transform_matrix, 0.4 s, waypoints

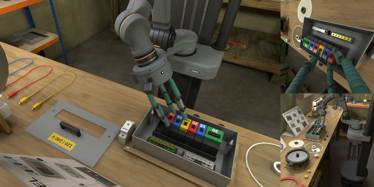R 506 120 940, 1 52 -86, 87 -43 -25, 51. Camera 933 198 1401, -68 -32 -66, -45 89 3
matrix: 0.501 0.865 0.007 0.506 0.739 -0.432 0.517 0.120 0.451 -0.254 -0.856 0.940; gripper: 0.051

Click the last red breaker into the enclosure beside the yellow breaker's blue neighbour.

matrix: 0.501 0.866 0.007 0.506 0.739 -0.432 0.517 0.120 0.450 -0.253 -0.856 0.929; gripper: 0.041
